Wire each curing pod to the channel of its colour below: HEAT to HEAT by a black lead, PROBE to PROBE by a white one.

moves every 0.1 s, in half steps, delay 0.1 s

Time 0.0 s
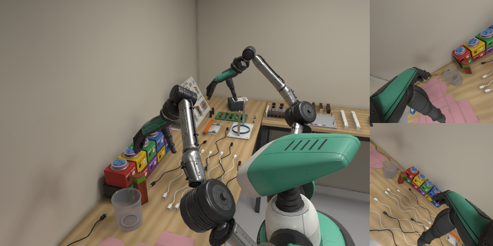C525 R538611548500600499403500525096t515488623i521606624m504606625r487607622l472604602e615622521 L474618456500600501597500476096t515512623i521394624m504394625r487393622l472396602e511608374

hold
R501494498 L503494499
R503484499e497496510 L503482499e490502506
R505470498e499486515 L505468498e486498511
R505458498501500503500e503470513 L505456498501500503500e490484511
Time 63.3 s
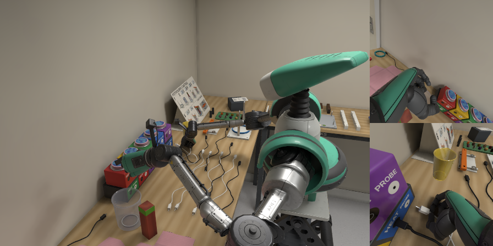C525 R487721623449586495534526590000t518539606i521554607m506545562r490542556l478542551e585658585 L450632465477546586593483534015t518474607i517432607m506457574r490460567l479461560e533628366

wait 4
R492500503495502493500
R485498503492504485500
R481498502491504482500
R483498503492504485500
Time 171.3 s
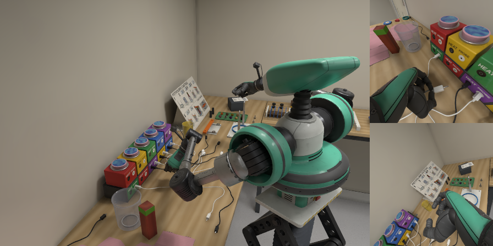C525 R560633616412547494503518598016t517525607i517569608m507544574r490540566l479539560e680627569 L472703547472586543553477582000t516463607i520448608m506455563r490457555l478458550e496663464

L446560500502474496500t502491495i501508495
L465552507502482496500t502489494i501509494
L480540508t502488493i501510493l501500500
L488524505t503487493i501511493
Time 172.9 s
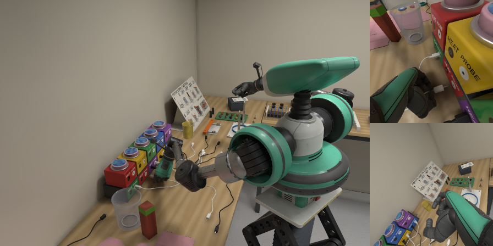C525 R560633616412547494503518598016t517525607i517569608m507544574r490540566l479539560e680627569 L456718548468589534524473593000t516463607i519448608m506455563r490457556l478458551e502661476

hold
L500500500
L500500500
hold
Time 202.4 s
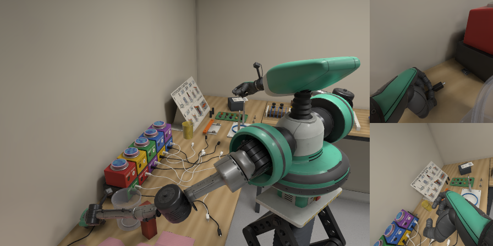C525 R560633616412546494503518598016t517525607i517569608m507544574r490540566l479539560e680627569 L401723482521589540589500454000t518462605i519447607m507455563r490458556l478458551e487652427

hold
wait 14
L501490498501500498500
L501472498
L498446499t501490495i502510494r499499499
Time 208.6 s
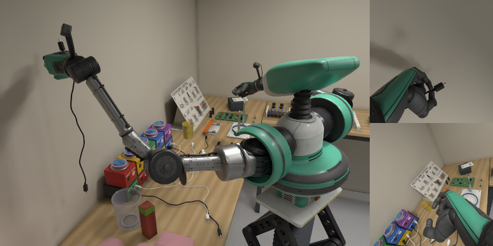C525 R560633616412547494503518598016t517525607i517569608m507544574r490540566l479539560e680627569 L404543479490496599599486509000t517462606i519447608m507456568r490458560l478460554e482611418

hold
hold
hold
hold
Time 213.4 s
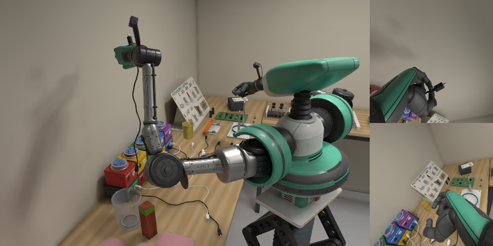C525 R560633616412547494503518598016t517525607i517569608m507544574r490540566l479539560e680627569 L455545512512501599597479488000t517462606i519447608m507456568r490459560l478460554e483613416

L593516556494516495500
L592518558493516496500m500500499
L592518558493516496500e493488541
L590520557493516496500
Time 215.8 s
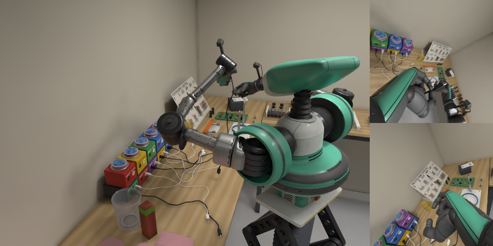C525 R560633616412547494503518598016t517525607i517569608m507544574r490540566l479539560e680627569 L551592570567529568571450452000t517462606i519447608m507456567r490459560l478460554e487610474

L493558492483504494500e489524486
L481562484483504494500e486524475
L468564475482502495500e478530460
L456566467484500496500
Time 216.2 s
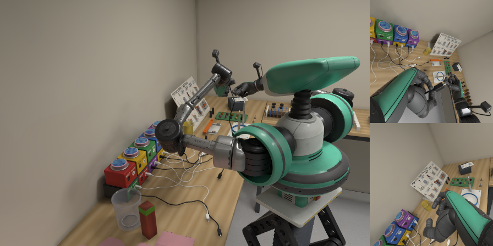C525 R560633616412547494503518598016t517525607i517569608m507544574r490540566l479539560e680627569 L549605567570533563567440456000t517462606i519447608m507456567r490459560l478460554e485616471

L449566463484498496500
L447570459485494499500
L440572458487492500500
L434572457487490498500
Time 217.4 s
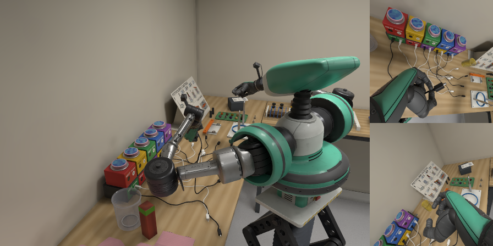C525 R560633616412547494503518598016t517525607i517569608m507544574r490540566l479539560e680627569 L509651544551552568576436492000t517462606i519447608m507456567r490459560l478460554e479630431

L451544482494482508500
L462536487495484504500
L479520494496490503500
hold
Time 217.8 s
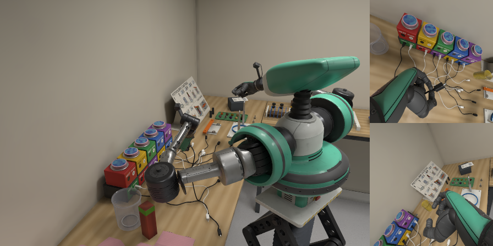C525 R560633616412547494503518598016t517525607i517569608m507544574r490540566l479539560e680627569 L498660541540558571579439505000t517462606i519447608m507456567r490459560l478460554e480631426

L500498500
hold
hold
hold
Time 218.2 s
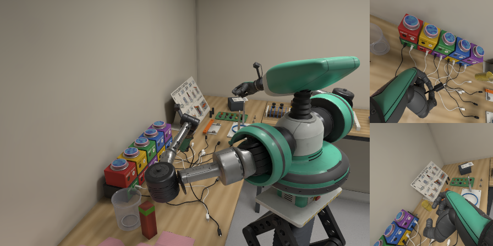C525 R560633616412547494503518598016t517525607i517569608m507544574r490540566l479539560e680627569 L498661541539558571579440506000t517462606i519447608m507456567r490459560l478460554e480631426

hold
hold
hold
hold
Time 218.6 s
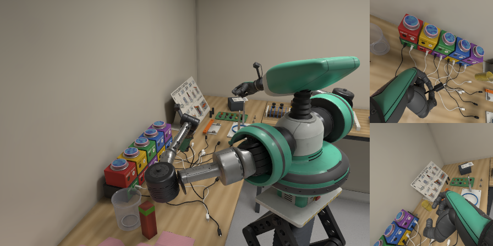C525 R560633616412547494503518598016t517525607i517569608m507544574r490540566l479539560e680627569 L498661541539558571579440506000t517462606i519447608m507456567r490459560l478460554e480631426

L487514498
L473530495499498502500
L463542493494486504500
L459548493489474503500
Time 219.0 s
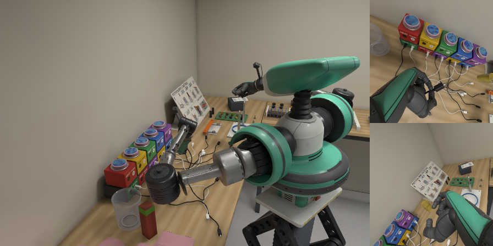C525 R560633616412547494503518598016t517525607i517569608m507544574r490540566l479539560e680627569 L494665540537559571580440508000t517462606i519447608m507456567r490459560l478460554e481631425

L459550493487468504500
L459548493486468506500e497510523
L461550493486468506500e497510528
L458548494486468506500
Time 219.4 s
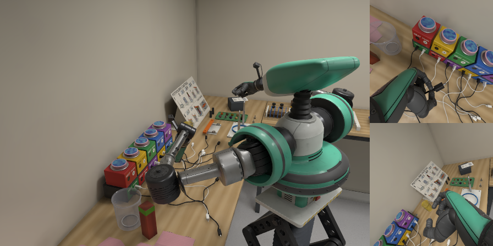C525 R560633616412547494503518598016t517525607i517569608m507544574r490540566l479539560e680627569 L485676538519567572577445531000t517462606i519447608m507456567r490459560l478460554e481634428

L458548494486468506500
L460550495486468506500
L460552495486468506500
L459550497486468506500
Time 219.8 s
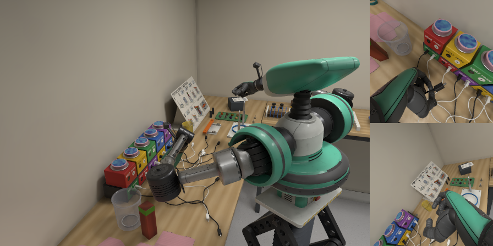C525 R560633616412547494503518598016t517525607i517569608m507544574r490540566l479539560e680627569 L475687537500575566569452554000t517462606i519447608m507456567r490459560l478460554e480638435

L461552498487468504500
L463554502487468504500
L464554504486468506500
L463554506486468506500
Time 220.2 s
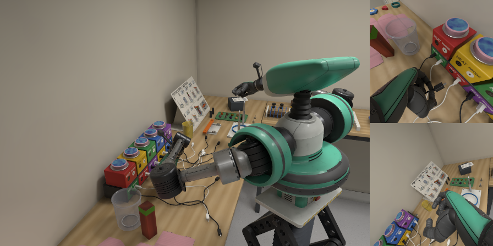C525 R560633616412547494503518598016t517525607i517569608m507544574r490540566l479539560e680627569 L466699536482581556555461574000t517462606i519447608m507456567r490459560l478460554e482643444

L465556507486466506500t501495498i501505497e529546557
L467556508486468506500t501494497l500499499e538556558
L473554509489476503500i501506496m500500499e534544551
L478548509494484504500t501493497i501507496
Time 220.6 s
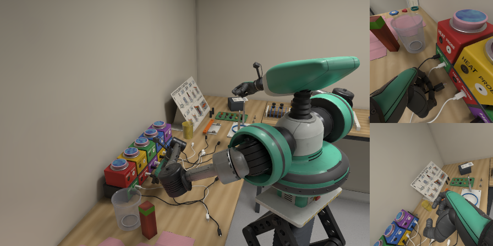C525 R560633616412547494503518598016t517525607i517569608m507544574r490540566l479539560e680627569 L458711537468585541537472588000t517462606i520447608m507456567r490459559l478459554e487652456

L483534507496492503500t501493496r500500499
L489520503t501492496i501508495
L493508501t501491495i501509494
Lt501492496i501508495m500499499r500499499l501500499
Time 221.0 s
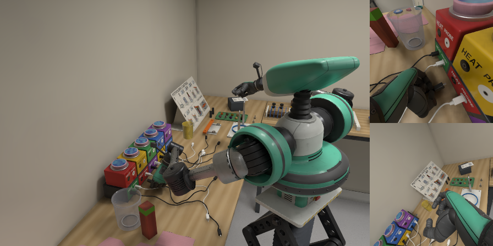C525 R560633616412547494503518598016t517525607i517569608m507544574r490540566l479539560e680627569 L454718538465586537533474591000t517462606i519447608m507456566r490458559l478459553e491655463

Lt501494497i501507496m500499498r500499498l500500498
Ll500499498
Lm500500498
Lr500499499
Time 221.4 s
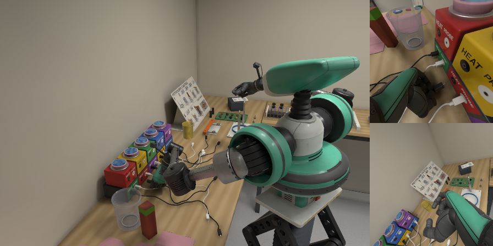C525 R560633616412547494503518598016t517525607i517569608m507544574r490540566l479539560e680627569 L454718538465586537533474591000t517462606i519447608m507455564r490458557l478458551e491656463

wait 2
L493496501498504495500
L487494503497508489500
L483492503495508488500
L485492503495508488500
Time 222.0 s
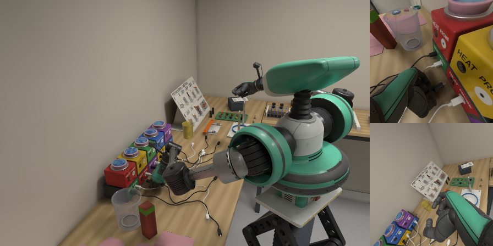C525 R560633616412547494503518598016t517525607i517569608m507544574r490540566l479539560e680627569 L453718538469588537535474590000t517462606i519447608m507455563r490457556l478458551e491655463

L492494503
L497498501499502497500
hold
hold
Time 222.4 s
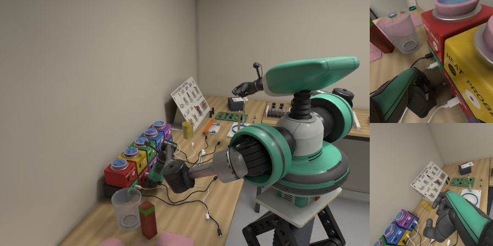C525 R560633616412547494503518598016t517525607i517569608m507544574r490540566l479539560e680627569 L451717539476590536536474589000t517462606i519447608m507455563r490457556l478458551e490653464

L496498503
L491498504499500502500
L489498503
L489498503
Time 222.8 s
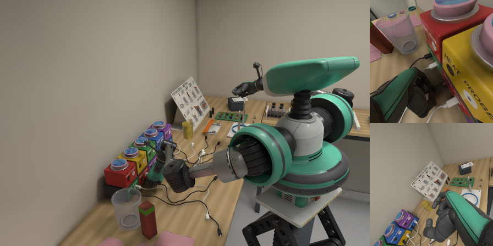C525 R560633616412547494503518598016t517525607i517569608m507544574r490540566l479539560e680627569 L450717539476590536537474589000t517462606i519447608m507455563r490457556l478458551e491653465

L492494503
L492490503
L490492502t502493496i502508495
L489496503t502492496
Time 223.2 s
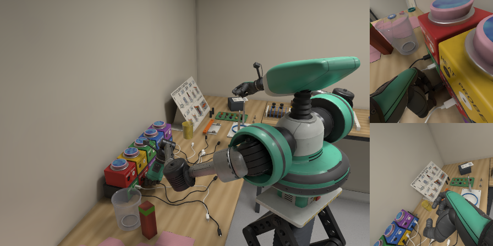C525 R560633616412547494503518598016t517525607i517569608m507544574r490540566l479539560e680627569 L449716540475590536537475589000t517462606i519446609m507455563r490457556l478458551e491653466

Li502509494m500500501r499500500
Lt502491496i501511493r500501501l501501501
Lt502491495
Lt502490495i500512492
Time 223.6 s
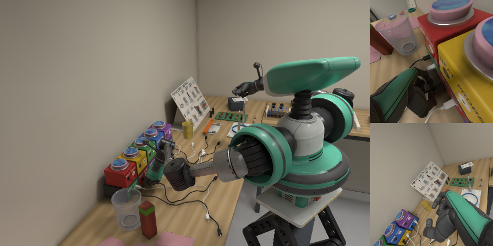C525 R560633616412546494503518598016t517525607i517569608m507544574r490540566l479539560e680627569 L448716540475590535536475590000t517461606i521445610m507455564r490457556l478458551e491653466

Li503512492
Lt503489494i503513491
hold
L492496503
L488496505t503487493i503514490m500500499r499499499l500499499
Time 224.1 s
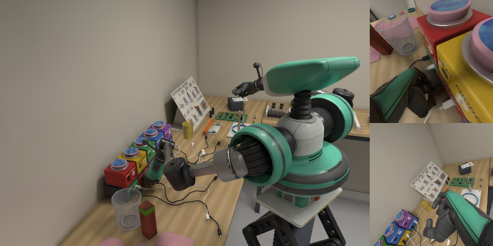C525 R560633616412547494503518598016t517525607i517569608m507544574r490540566l479539560e680627569 L448715540475590536537475590000t516461606i519446609m507455564r490458557l479459552e491652466

L483496507
L480496508
hold
L483496507
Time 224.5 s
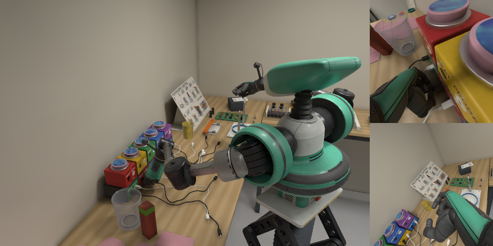C525 R560633616412546494503518598016t517525607i517569608m507544574r490540566l479539560e680627569 L448715540476590535536475590000t516461606i519445610m507455563r490457556l478458551e491652467

hold
hold
hold
L477496506
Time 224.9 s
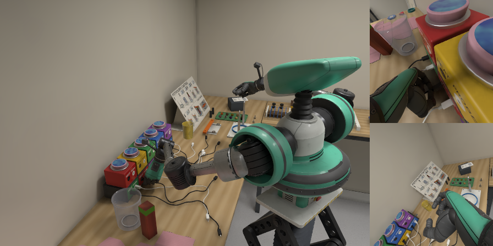C525 R560633616412546494503518598016t517525607i517569608m507544574r490540566l479539560e680627569 L448715541476590535536475590000t516461606i519445610m507455563r490457556l478458551e491652467

L472494506
hold
hold
hold
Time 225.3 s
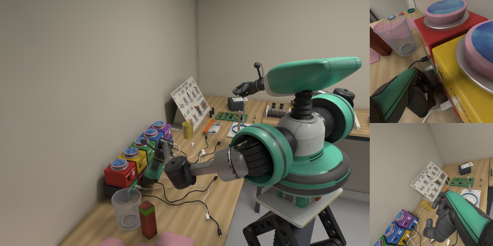C525 R560632616412546494503518598016t517525607i517569608m507544574r490540566l479539560e680627569 L446715541476590535536475590000t516460605i518445610m507455563r490457556l478458551e491652468

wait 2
L494500499
L505500491r500500499
Lt502493496i502509493m499500502r500501501l500501501
Lt501497498i501504496m499501507r500502505l501501502
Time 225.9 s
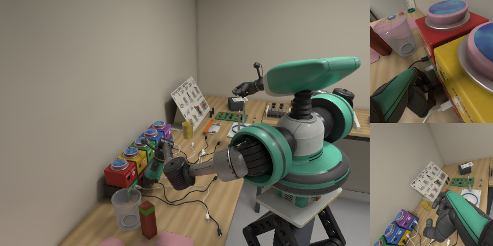C525 R560633616412547494503518598016t517525607i517569608m507544574r490540566l479539560e680627569 L447715540475590536537475590000t517461606i519445610m507455563r490457556l478458551e491652466

L505488494t501507500i499493498m500502508r500501506l501502507
L512476490500502500500t500511501i498489498m500500505r500501505
L522462484499512502500t500512502i498488500m500500502r500500502
L531456482501522503500t500506501i499494501m500500502r500500502l500501503
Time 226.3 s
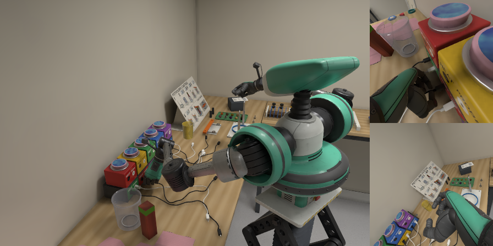C525 R560633616412547494503518598016t517525607i517569608m507544574r490540566l479539560e680627569 L448713539475590536537475589003t518466606i518440607m506457571r490459562l479460557e490652464

L542456483502530505500t500501500m500500502r500500502e477484448
L552462486501534507500t500502499i500498500m500500503r500500502e480482452
L560470492499536506500r500500502
L564480497500536504500
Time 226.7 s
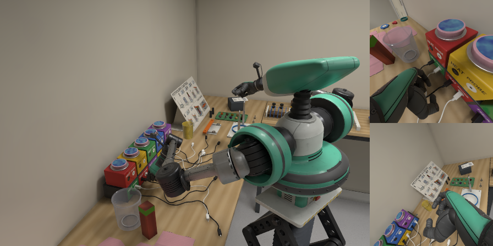C525 R560633616412547494502518598016t517525607i517569608m507544574r490540566l479539560e680627569 L457704536479589541556476580012t517472607i517434608m506457573r490459565l478461560e485649453

L566486502500536504500r500501501
L567492505501538507500
L566496507501538507500
L566498507502536505500
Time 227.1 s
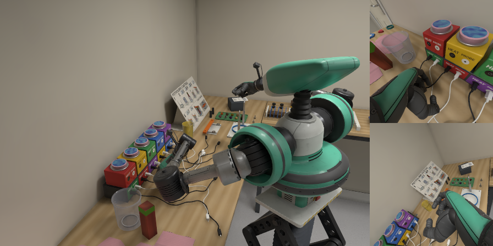C525 R560633616412547494503518598016t517525607i517569608m507544574r490540566l479539560e680627569 L471700536487588545576480561015t518474606i517432608m506457574r490460566l479461560e484649447

L565500509502536505500
L565500509499536506500e499498497
L567498509499536506500e498496499
L567498509502536505500e500498500
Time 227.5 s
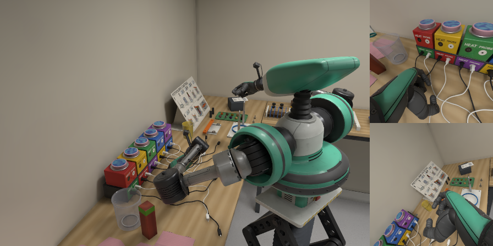C525 R560633616412547494503518598016t517525607i517569608m507544574r490540566l479539560e680627569 L486700538496588548591484538015t518474606i517432608m506457574r490460566l479461560e484649445

L565500509502538505500
L565500509501538507500
L567500509501536507500
L568500508502536505500
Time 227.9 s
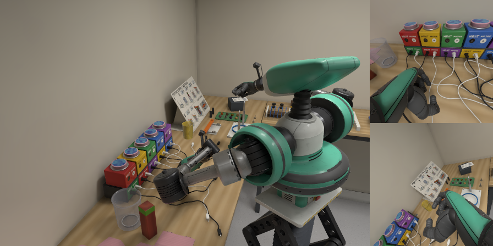C525 R560633616412547494503518598016t517525607i517569608m507544574r490540566l479539560e680627569 L501700541505588548599489512015t518474606i517432608m506457574r490460566l479461560e484649446

L567502509502538505500
L565508509501538507500e501502512
L563516509501536507500e503504513
L558526509502536505500e504508509
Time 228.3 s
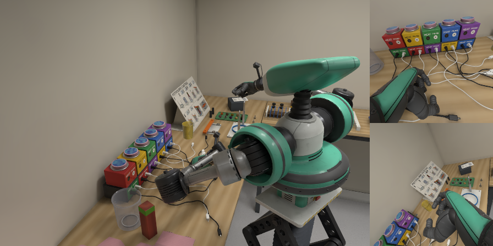C525 R560633616412547494503518598016t517525607i517569608m507544574r490540566l479539560e680627569 L515701543513588546599494484015t518474606i517432608m506457574r490460566l479461560e485651448

L550540508500536504500
L538552506499536506500
L521556502502530505500
L509554500503522504500
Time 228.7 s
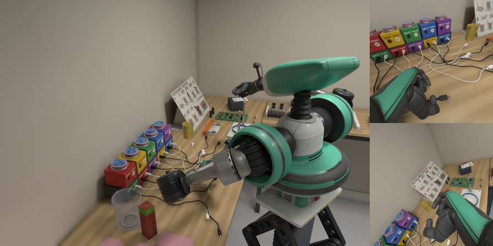C525 R560633616412547494503518598016t517525607i517569608m507544574r490540566l479539560e680627569 L526710545521589541591498458015t518474606i517432608m506457574r490460566l479461560e486653449

L503542499
L501528498500504500500
L500514500e501498503
hold
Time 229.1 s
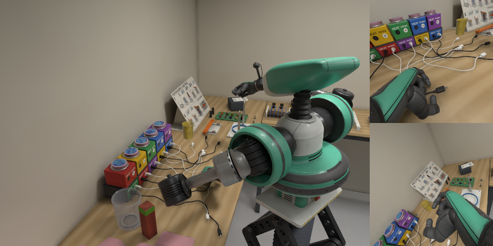C525 R560633616412547494503518598016t517525607i517569608m507544574r490540566l479539560e680627569 L528719545523589539586500449015t518474606i517432608m506457574r490460566l479461560e488656448

hold
hold
hold
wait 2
L503504504500498500500t500495500i500505500
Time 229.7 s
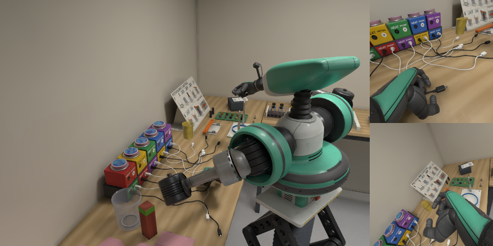C525 R560633616412547494503518598016t517525607i517569608m507544574r490540566l479539560e680627569 L528720545523589539586500449015t518474606i517432608m506457574r490460566l479461560e488655448

L504508506
L504510506500498500500
L503510504500496500500t500501500i500501500
L502508501t500499499i501504498m500500499r500500499l500500499
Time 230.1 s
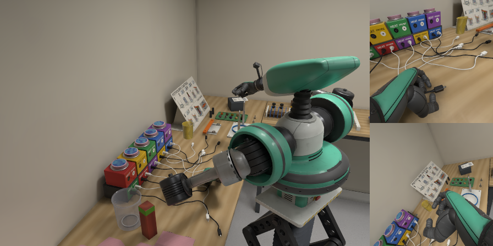C525 R560633616412547494503518598016t517525607i517569608m507544574r490540566l479539560e680627569 L528721546523589540587500450008t518470606i518436608m506457574r490460566l479461560e488656449

L501506498t500501500i500501500m500499500r501500500l501500500
Lt500499500i500502500r500499500
L500500500t500499501i500499501m500500501r500500501
Lt500498500i500502500
Lt500495500i501505500
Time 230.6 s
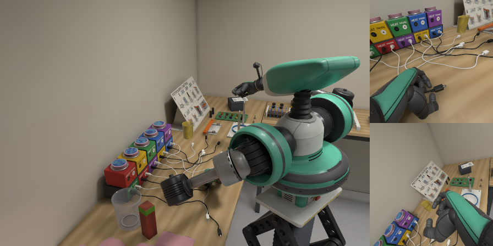C525 R560633616412547494503518598016t517525607i517569608m507544574r490540566l479539560e680627569 L528723546522589540587500451007t517469606i518438608m506456574r490460566l479461560e489657450

hold
Lt500496500i500505500
Li500505500
Lt500498500i500505500
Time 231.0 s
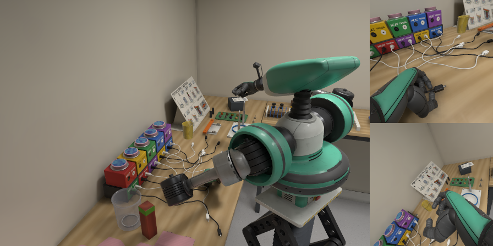C525 R560633616412547494503518598016t517525607i517569608m507544574r490540566l479539560e680627569 L528722546522589540587500451000t518465606i519443608m506457574r490460566l479461560e489657450

Lt500498500i501505500
Lt500497500i500501500
Lt501498499i501503498r500500499
Lt501496498i501505497m500500498r500500498l500499498
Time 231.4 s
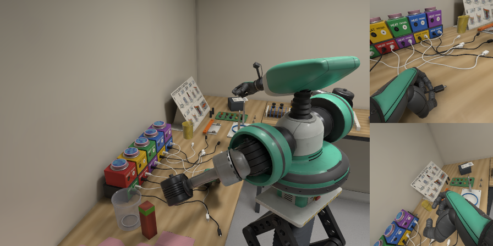C525 R560633616412547494503518598016t517525607i517569608m507544574r490540566l479539560e680627569 L528722546522589540587500451000t517463607i519447609m506457574r490460566l479461560e489657450

Lm500500497r500500497l500500498
Ll500500498
Lt500496498i501506497m500500497r500499498l500500498
Lt500495497i501507496r500499498
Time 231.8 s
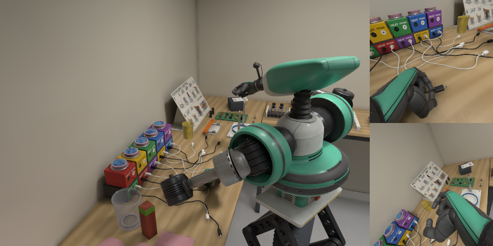C525 R560633616412547494503518598016t517525607i517569608m507544574r490540566l479539560e680627569 L528722546522589540587500451000t518463606i519447608m506457571r490460564l479461558e489657450

Lt500494497m500500498r500499498l500499498
L500496500i501508495m500499498r500499498l500499498
L500480500t501492496m500499498r500499498
L498458499501496498500
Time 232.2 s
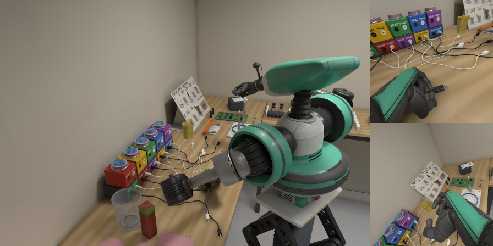C525 R560633616412547494503518598016t517525607i517569608m507544574r490540566l479539560e680627569 L528722546522589540587500451000t517463606i519447608m507456569r490459561l479460555e489657450

L494440495502484496500t501491495i502509494m500500498r500500498l500500499e490484502
L488432492502470492500t501492496i502508495m500500497r500499497l500499498e491486504
L479432489503464490500t501493497e494488499
L468438484503464490500t501492496i501509495m500500497r499499498l500499498
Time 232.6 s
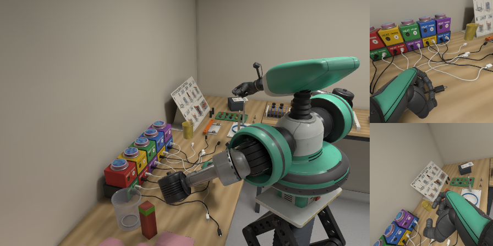C525 R560633616412547494503518598016t517525607i517569608m507544574r490540566l479539560e680627569 L527709545520587544593497465000t518464607i521447609m507456566r490458558l478459553e487654450

L455448477503464490500t501490494i499510493m500499498r499499498l500499498
L445460472503464490500t502489493i499510493
L439472469503464490500t502489494i500509494
L438480468503464490500t502488494m500500499e490482468
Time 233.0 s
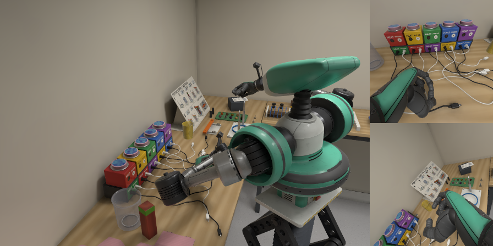C525 R560633616412547494503518598016t517525607i517569608m507544574r490540566l479539560e680627569 L516698540513585551599490491000t517460605i521451606m507455563r490457556l478458551e486652445

L437484470503464490500i501510494e490480468
L435486469503464490500t503487493i502510493e492482467
L436488467503464490500e495484466
L436490467502464492500t503489494i502509494m500500499r500500499l500500499e496484469
